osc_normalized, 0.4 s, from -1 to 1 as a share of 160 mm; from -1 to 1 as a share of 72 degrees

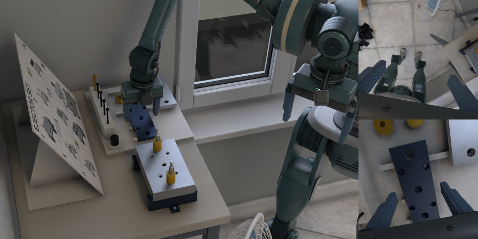R 223 -572 52, -7 -9 -99, -79 62 0, 76. L 385 -35 389, 0 0 -100, 0 -100 0, 110. Base. Camera 1318 185 1171, -66 -38 -65, -53 85 4

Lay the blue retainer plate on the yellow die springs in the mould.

[-0.006, -0.011, -0.090, 0.000, 0.000, 0.000, -0.38, 0.000, 0.000, 0.000, 0.000, 0.000, 0.000, -1.00, 0.000, 0.000, 0.000]
